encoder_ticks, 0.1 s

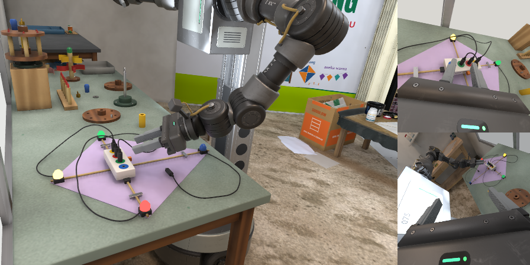R joints 85 56 -54 144 -41 21 -47, 328 -86 429, -9 91 -41, 91 -9 -41, 110. L joints 61 87 -122 109 34 2 -99, 450 481 89, 84 -36 -41, -31 -93 18, 34. Torso joints 762. Camera 599 1159 431, -38 -83 -40, -92 39 8
3015,2684,1434,3682,1584,2286,1518,110,2738,3035,656,3286,2434,2073,917,34,762

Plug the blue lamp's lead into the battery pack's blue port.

3015,2684,1434,3682,1584,2286,1518,110,2774,3087,692,3353,2320,2007,1007,34,762
